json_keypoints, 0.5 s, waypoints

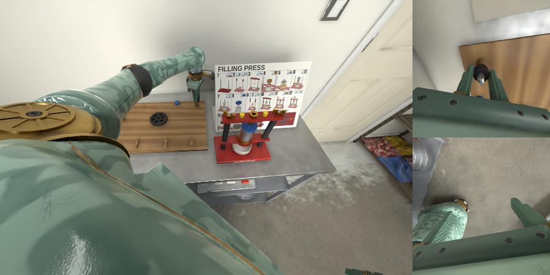R 351 -449 722, -1 0 -100, 0 -100 0, 110. L 562 479 867, -1 0 -100, -93 -37 1, 28. Base. Head 40 55. Camera 124 47 1359, 44 37 -82, 64 -77 0
{"right": {"points": [352.1, -448.9, 841.5, 351.4, -383.7, 721.6, 351.6, -513.7, 721.4]}, "left": {"points": [563.4, 478.8, 986.8, 539.7, 470.1, 867.0, 584.6, 488.2, 866.6]}, "base": [0.0, 0.0, 0.000], "head": [0.695, 0.954]}

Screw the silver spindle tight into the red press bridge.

{"right": {"points": [351.9, -448.9, 841.8, 351.3, -383.7, 721.9, 351.4, -513.7, 721.7]}, "left": {"points": [551.0, 449.6, 1131.0, 535.2, 442.7, 1010.9, 567.7, 455.4, 1011.0]}}
